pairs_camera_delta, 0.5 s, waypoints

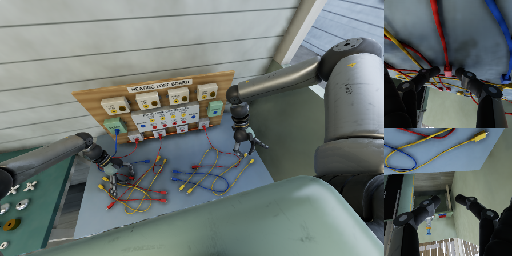R 269 128 635, 27 90 34, 93 -34 15, 25, tips 0 -22 145, 23 102 129, 0 20 146, -23 100 131. L -359 279 732, 51 70 49, 43 -71 56, 25, tips 0 22 145, 23 -102 130, 0 -21 146, -23 -102 129. Base. Camera 773, 0 -60 -80

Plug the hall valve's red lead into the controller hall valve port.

R: position x=+0 y=+0 z=+0 grip=+1 thumb thumb_x=+0 thumb_y=+0 thumb_z=+0 index index_x=+0 index_y=+0 index_z=+0 middle middle_x=+0 middle_y=+0 middle_z=+0 ring ring_x=+0 ring_y=+4 ring_z=-4 | L: position x=+0 y=+0 z=+0 rotation rx=+0.0 ry=-0.1 rz=+0.0 grip=-13 thumb thumb_x=+0 thumb_y=-6 thumb_z=+0 index index_x=+0 index_y=+0 index_z=+0 middle middle_x=+0 middle_y=+8 middle_z=+0 ring ring_x=+0 ring_y=+1 ring_z=+0 | base forward=+0 left=+0 turn_left=+0.0
